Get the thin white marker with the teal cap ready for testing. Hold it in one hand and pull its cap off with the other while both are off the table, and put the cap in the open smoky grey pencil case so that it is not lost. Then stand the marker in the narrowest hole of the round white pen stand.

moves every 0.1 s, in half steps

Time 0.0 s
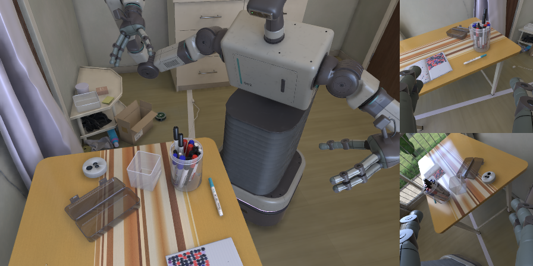C541 R443609469504560420411538524126t500425646i512574647m488574647e443659553 L576619362414550508520519596126t500575645i512426647m488426647e682647406

R501498502 L501498502
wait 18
Re499504491
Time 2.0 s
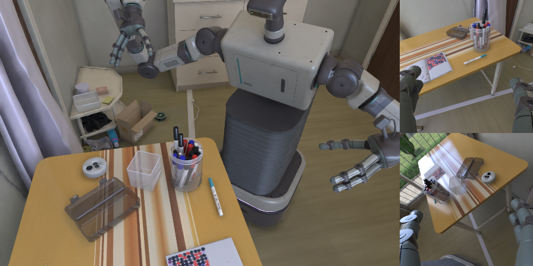C541 R443609469504560420411538524126t500425646i512574647m488574647e443659553 L576619362414550508520519596126t500575645i512426647m488426647e682647406

Re496510476
Re497514466
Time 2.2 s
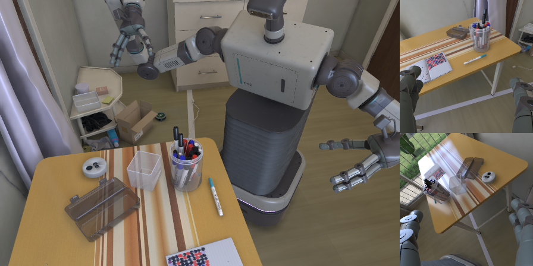C541 R443609469504560420411538524126t500425646i512574647m488574647e443660550 L576619362414550508520519596126t500575645i512426647m488426647e682647406

Rt500501500i500499500m500499500e497512463 Lt500498500i500502500m500502500
R506496494t500507500i500493500m500493500 Lt500493500i500507500m500507500
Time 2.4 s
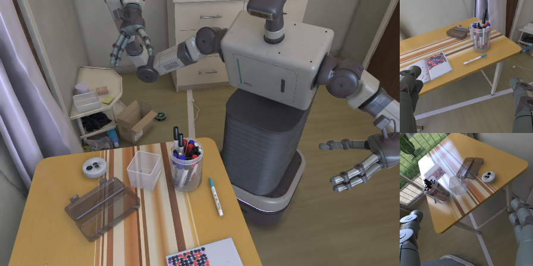C541 R443609469504560420411538524126t500425646i512573647m488573647e443662546 L576619362414550508520519596126t500575646i512426647m488426647e682647406

R512498482t500512500i500488500m500488500 Lt500488500i500512500m500512500
R521500467t500511500i500489500m500489500e492492491 Lt500489500i500511500m500511500
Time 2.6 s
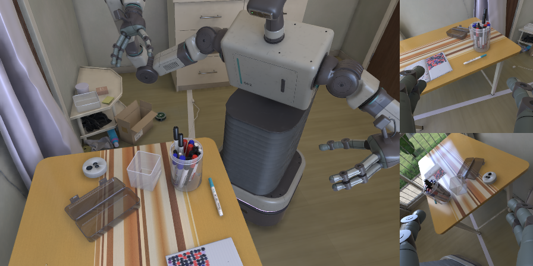C541 R444609467504560420411538524118t500432646i512567647m488567647e442661546 L576619362414550508520519596118t500568646i512433647m488433647e682647406

R528498452t500509499i500490499m500490499e488484489 Lt500491500i500511500m500511500
R539494433505496504500t500507500i500489500m500489500e473456492 Lt500493500i500511500m500511500
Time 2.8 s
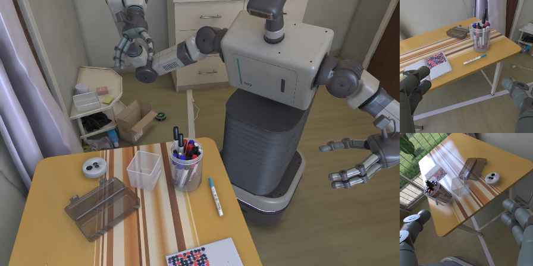C541 R447609462504560420411538524105t500438646i512560647m488560647e441660544 L576619362414550508520519596105t500562646i512440647m488440647e682647406

R548490420512490507500t500506500i500489500m500489500 Lt500495500i500511500m500511500
R546492421516488506500t500506500i500488500m500488500 Lt500495500i500511500m500511500
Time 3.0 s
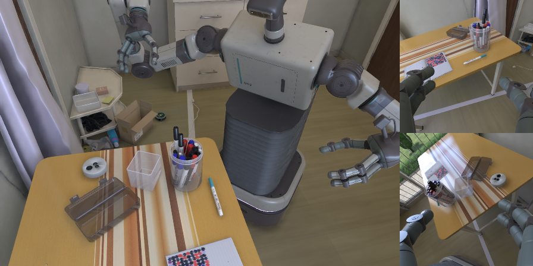C541 R452608453505564423409535523094t500442646i512553647m488553647e436651544 L576619362414550508520519596094t500558646i512447647m488447647e682647406

R539494433515488504500t500506500i500489497m500489497e462414479 Lt500494499i500511497m500511497
R535492441513490506500t500507500i500489493m500489493e471430459 Lt500492500i500511493m500511493
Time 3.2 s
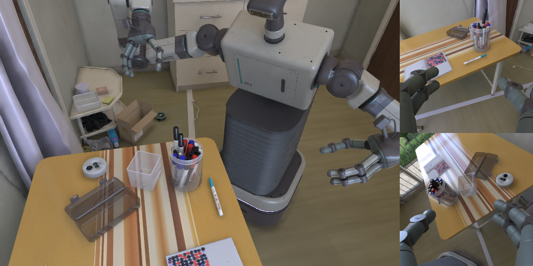C541 R456608447506568427408532522086t500445646i512548647m488548647e432641543 L576619362414550508520519596087t500556646i512451647m488451647e682647406

R536492438513488506500t500508500i500488487m500488487e475444430 Lt500492499i500512487m500512487
R538490434516486506500t500509498i500488487m500488487 Lt500491498i500512487m500512487
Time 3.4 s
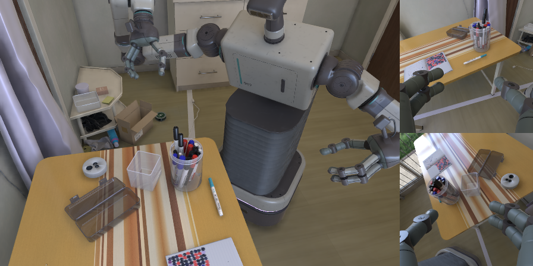C541 R460607439508573432406528519071t500450646i512538640m488538640e429634536 L576619362414550508520519596071t500550646i512462640m488462640e682647406

R542494429519486507500t500509494i500489490m500489490 Lt500491494i500511490m500511490
R549494419523484509500t500509491i500490496m500490496e499452373 Lt500491491i500511495m500511495
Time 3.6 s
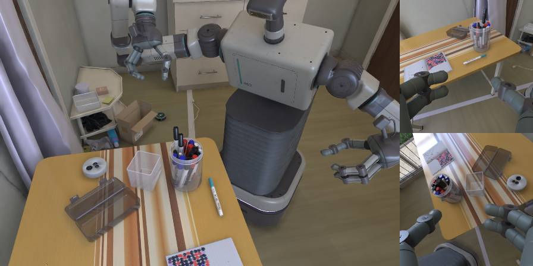C541 R464607432510578438405525516058t500456644i512531632m488531632e428631523 L576619362414550508520519596058t500544643i512469632m488469632e682647406

R558494411527480511500t500510487i500491498m500491498e508426379 Lt500490488i500510499m500510499
R560496407528478513500t500511489i500495500m500495500e518412390 Lt500489489i500505500m500505500
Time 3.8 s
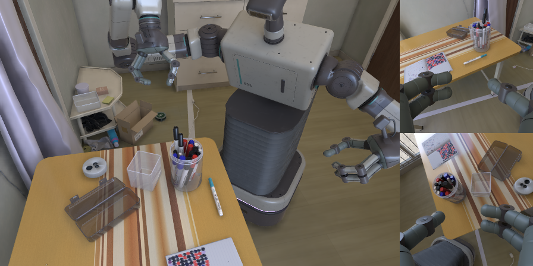C541 R469607424511582444403521513049t500461639i512527631m488527631e429623510 L575619362414550508520519596049t500539639i512474631m488474631e682647406

R560498410528480513500t500509493i500495500m500495500e528412397 Lt500491493i500505500m500505500
R560504410528480513500t500507497i500496500m500496500e540412401 Lt500493497
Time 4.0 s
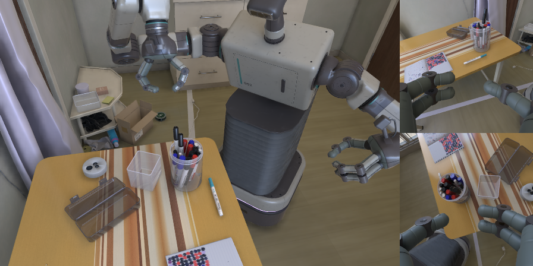C541 R477607412510590457401514506037t500469630i512523631m488523631e431613499 L576619362414550508520519596036t500531630i512478631m488478631e682647406

R560508407528478513500t500506499e553412402 Lt500494499
R560514410528478513500t500506500e563418407 Lt500494500
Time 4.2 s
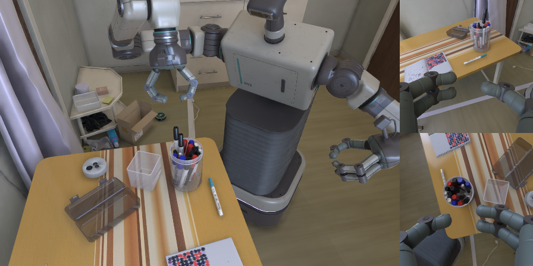C541 R482608404509593466401510501032t500472630i512521631m488521631e437603488 L576619362414550508520519596032t500528629i512479631m488479631e682647406

R561522411527480511500t500503500e577430403 Lt500497500
R560528414527482511500t500503499i500498499m500498499e589448402 Lt500496499i500502499m500502499
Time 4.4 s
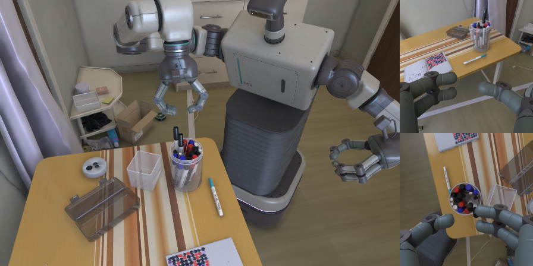C541 R488610395507597477400506494028t500475630i512520631m488520631e445595478 L576619362414550508520519596028t500525629i512480631m488480631e682647406

R560536417526482509500t500501500i500499500m500499500e599470400 Lt500497500i500501500m500501500
R558548425523482509500t500501500 L501496504t500498499i500502499m500502499
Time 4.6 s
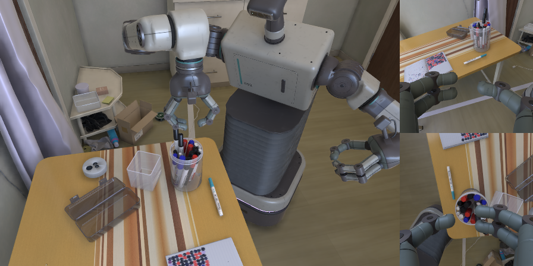C541 R495614386504599488401503488026t500477629i512519630m488519630e455591468 L576619361414550508520519596025t500523629i512481630m488481630e682647406

R558562432520484508500t500504499i500498499m500498499 Lt500499500i500499500m500499500
R554576447512490507500t500503500i500501500m500501500
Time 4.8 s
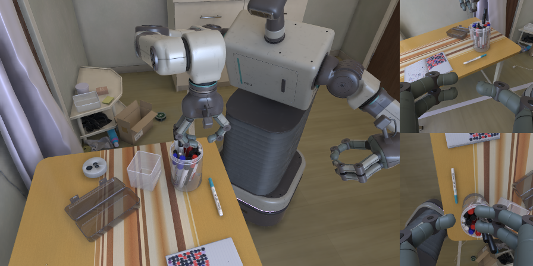C541 R503622376501600499402501480024t500477629i512518630m488518630e466592459 L576619362414550508520519596023t500522629i512481630m488481630e682647406

R545584460
R535590477
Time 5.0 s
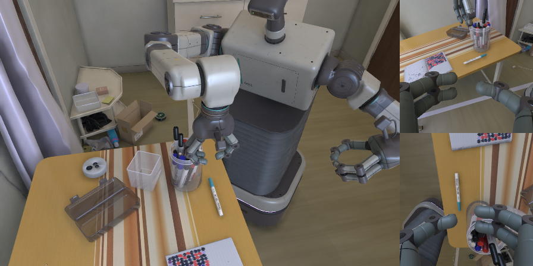C541 R508631371499600501402499478022t500480629i512519630m488519630e471595455 L576619362414550508520519596024t500522629i512480630m488480630e682647406

R532596491
R524590501
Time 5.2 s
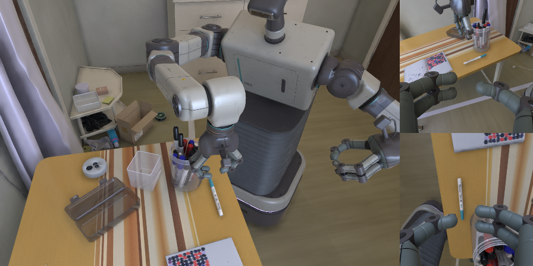C541 R510639369499600500402500478023t500480629i512519630m488519630e472600453 L576619362414550508520519596025t500522629i512480630m488480630e682647406

R517582508
R509564511
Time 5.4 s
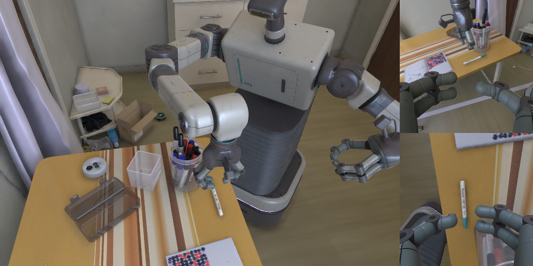C541 R513651370499600500402499478023t500480629i512519630m488519630e470605453 L576619362414550508520519596025t500522629i512480630m488480630e682647406

R503548512
R502534511
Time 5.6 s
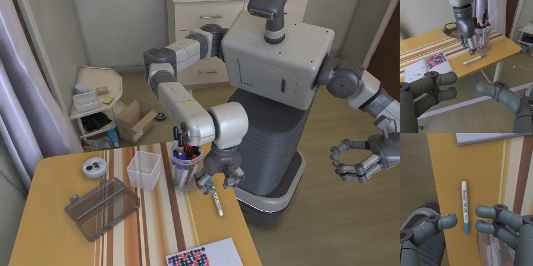C541 R514655370499600500402499478023t500480629i512519630m488519630e469608453 L576619362414550508520519596025t500522629i512480630m488480630e682647406

R502522511
R502508506
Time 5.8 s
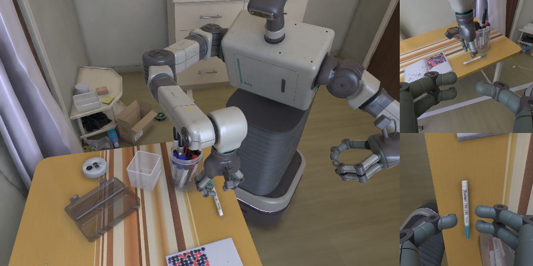C541 R514659371500600500402500478023t500480629i512519630m488519630e468609454 L576619362414550508520519596025t500522629i512480630m488480630e682647406

hold
hold
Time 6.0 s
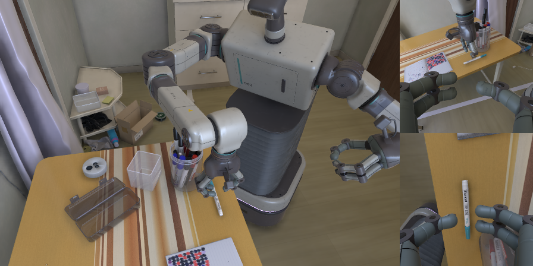C541 R514660371500600500402500478023t500480629i512519630m488519630e468609454 L576619362414550508520519596025t500522629i512480630m488480630e682647406

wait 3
R499494506 L499494506
L500494507
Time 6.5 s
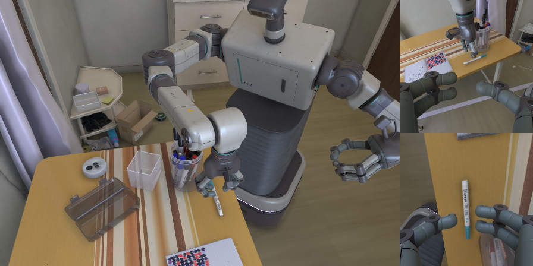C541 R514660372500600500402500478023t500480629i512519630m488519630e468609454 L576619362414550508520519596025t500522629i512480630m488480630e682647406

hold
hold
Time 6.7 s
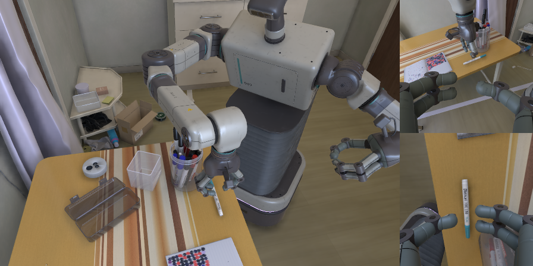C541 R514660372500600500402500478023t500480629i512519630m488519630e468609454 L576618362414550508520519596025t500522629i512480630m488480630e682647406

L499496503
Re505490497
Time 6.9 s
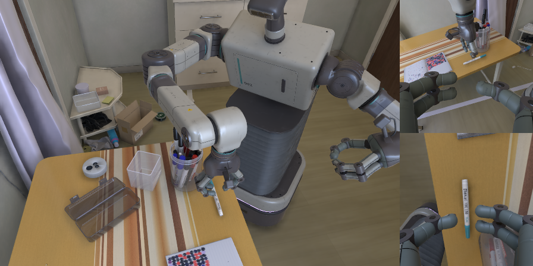C541 R514660372500600500402500478023t500480629i512519630m488519630e468609454 L576618362414550508520519596025t500522629i512480630m488480630e682647406

Re506472498
Re509464499
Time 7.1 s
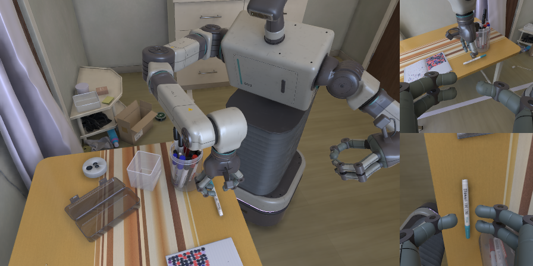C541 R514660372499600500402499478023t500480629i512519630m488519630e468606454 L576619362414550508520519596025t500522629i512480630m488480630e682647406

Re511458502
Re513458501
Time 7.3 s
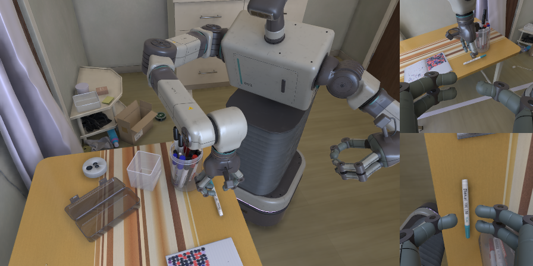C541 R514659372499600500402499478023t500480629i512519630m488519630e468601455 L576618362414550508520519596025t500522629i512480630m488480630e682647406

Re514464500
R499498503
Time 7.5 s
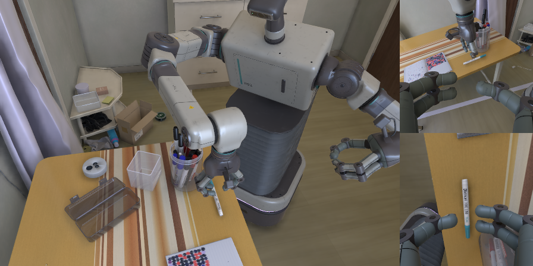C541 R514660372499600500402499478023t500480629i512519630m488519630e469597455 L576619362414550508520519596025t500522629i512480630m488480630e682647406

hold
hold
hold
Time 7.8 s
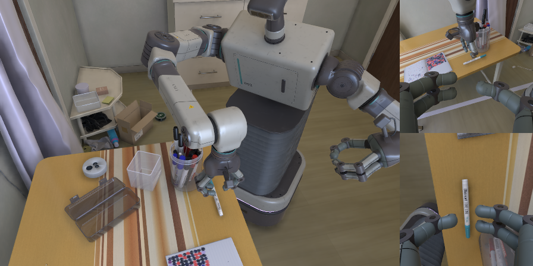C541 R514659372500600500402500478023t500480629i512519630m488519630e470596455 L576618362414550508520519596025t500522629i512480630m488480630e682647406

R498508501e507506493
R499520498e507512493
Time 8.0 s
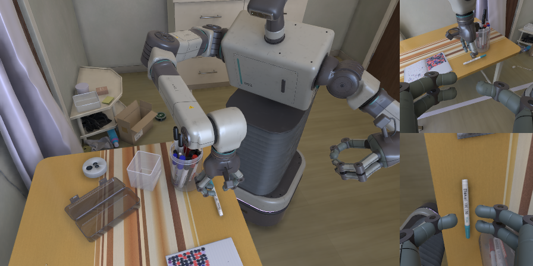C541 R514660372500600500402500478023t500480629i512519630m488519630e470596455 L576618362414550508520519596025t500522629i512480630m488480630e682647406

R499532498e506522491
R500540500501502497500e505528489
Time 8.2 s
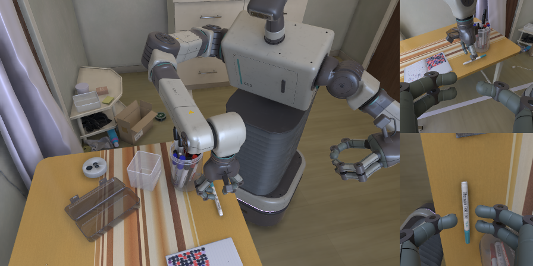C541 R514663371500600500402500478023t500480629i512519630m488519630e470597455 L576618362414550508520519596025t500522629i512480630m488480630e682647406

R499540503
R499536503
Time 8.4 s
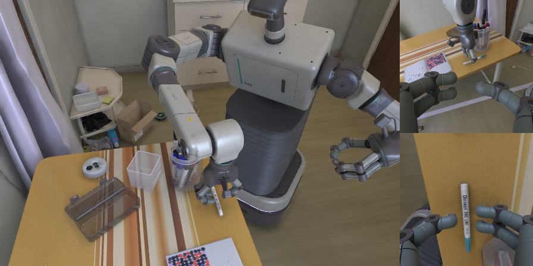C541 R514669371501600500402501479023t500480629i512519630m488519630e470599454 L576618362414550508520519596025t500522629i512480630m488480630e682647406

R499526503
R499520503
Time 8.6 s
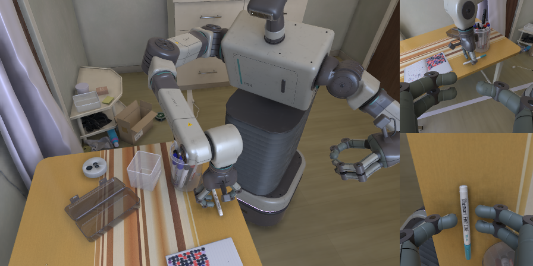C541 R514672371501600500402501479023t500480629i512519630m488519630e470601454 L576618362414550508520519596025t500522629i512480630m488480630e682647406

R499514503
R499508503
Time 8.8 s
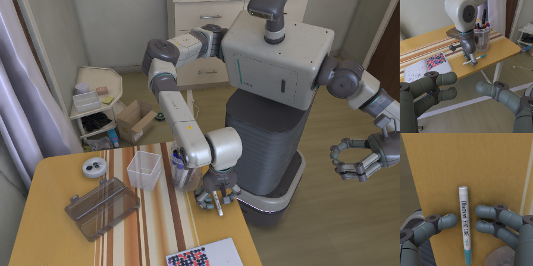C541 R514674371501600500402501479023t500480629i512519630m488519630e469602454 L576618362414550508520519596025t500522629i512480630m488480630e682647406

hold
hold
hold
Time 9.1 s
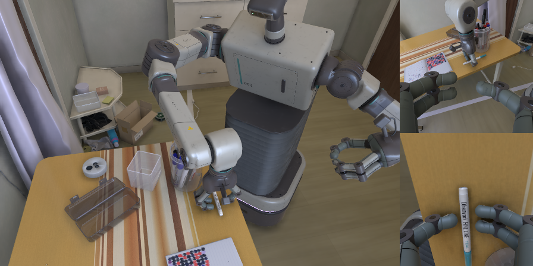C541 R514674371501600500402501479023t500480629i512519630m488519630e469602454 L576618362414550508520519596025t500522629i512480630m488480630e682647406

hold
Rt500504500i500496500m500496500
hold
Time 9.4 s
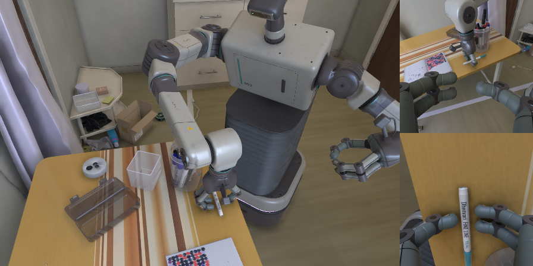C541 R514674371501600500402501479020t500481629i512518630m488518630e469602454 L576618362414550508520519596025t500522629i512480630m488480630e682647406

Rt500504500i500496500m500496500
Rt500503500i500496500m500496500
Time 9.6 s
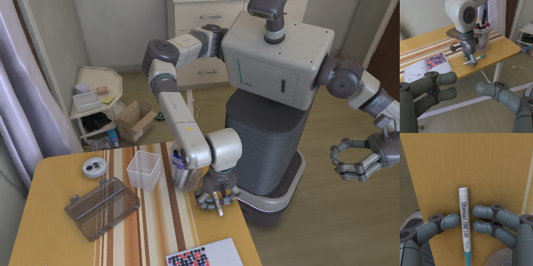C541 R514674371501600500402501479015t500484629i512516630m488516630e469602454 L576618362414550508520519596025t500522629i512480630m488480630e682647406

Ri500496501m500496501
Rt500503501i500496501m500496501
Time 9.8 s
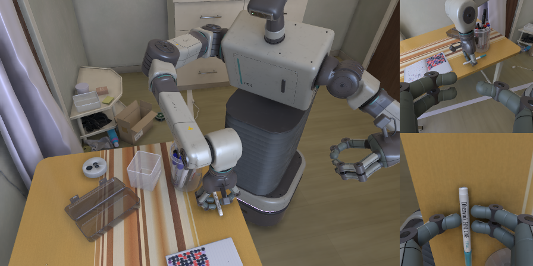C541 R514674371501600500402501479012t500485629i512513630m488513630e469602454 L576618362414550508520519596025t500522629i512480630m488480630e682647406

Rt500503500i500496500m500496500
Rt500504500i500495500m500495500
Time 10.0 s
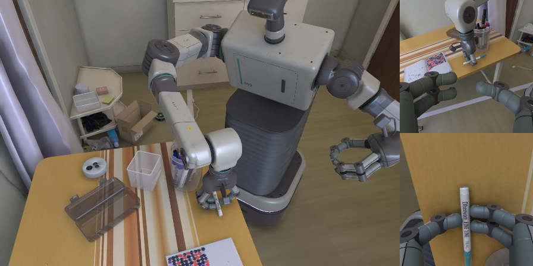C541 R514674371501600500402501479008t500486630i512512630m488512630e469602454 L576618362414550508520519596025t500522629i512480630m488480630e682647406

Rt500499500i500498500m500495500
Rt500502498i500498499m500498499
